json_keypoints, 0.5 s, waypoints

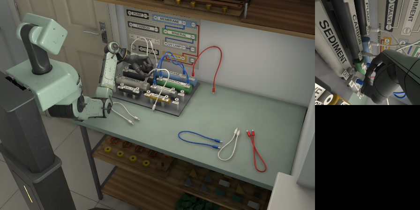R 708 162 123, -1 -81 -59, 98 12 -17, 0, tips 24 45 129, 27 61 131, 8 54 76, -14 52 67. Base. Camera -414 -946 1249, 55 52 -65, 66 -75 -4
{"arm": {"points": [708.8, 258.8, 193.7, 698.3, 160.5, 124.9, 717.8, 162.9, 121.4], "thumb": [24.2, 45.2, 129.3], "index": [26.9, 61.4, 130.6], "middle": [8.3, 53.8, 75.8], "ring": [-14.1, 51.6, 67.2]}, "base": [0.0, 0.0, 0.000]}

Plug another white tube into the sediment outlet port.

{"arm": {"points": [686.7, 285.6, 172.7, 691.7, 173.6, 128.9, 711.4, 176.7, 127.6], "thumb": [25.1, 63.3, 118.4], "index": [29.5, 44.4, 118.7], "middle": [8.3, 53.7, 75.9], "ring": [-14.2, 51.5, 67.1]}, "base": [-0.1, 0.0, 0.000]}
